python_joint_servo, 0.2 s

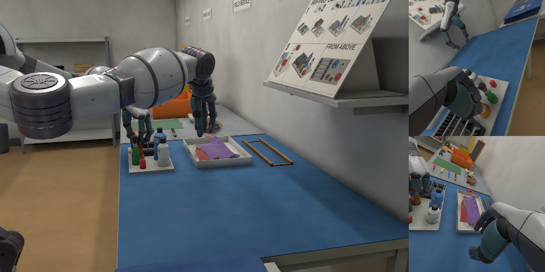R joints 102 31 -68 79 89 -66 -26, 854 -41 173, 0 1 -100, 39 92 0, 44, tips 21 26 153, 30 90 154, 5 90 154. L joints 74 57 -55 128 51 -69 34, 615 148 95, -2 -1 -100, -86 50 1, 10, tips 21 -43 153, 30 -70 153, 6 -76 155. Torso joints 419. Base. Camera 765 -1241 455, 7 97 -25, 100 -8 -2
right.servo_j([1.777, 0.546, -1.180, 1.376, 1.551, -1.153, -0.451])
right.gripper.move(0.044)
right.move_thumb(0.021, 0.026, 0.153)
right.move_index(0.030, 0.090, 0.154)
right.move_middle(0.005, 0.090, 0.154)
left.servo_j([1.292, 0.990, -0.960, 2.231, 0.882, -1.204, 0.592])
left.gripper.move(0.010)
left.move_thumb(0.021, -0.043, 0.153)
left.move_index(0.030, -0.070, 0.153)
left.move_middle(0.006, -0.076, 0.155)
torso.move(0.419)
base.move(0.000, 0.000, 0.000)

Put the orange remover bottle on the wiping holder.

left.servo_j([1.285, 0.989, -0.962, 2.230, 0.874, -1.200, 0.593])
left.gripper.move(0.000)
left.move_thumb(0.020, -0.048, 0.152)
left.move_middle(0.006, -0.071, 0.153)
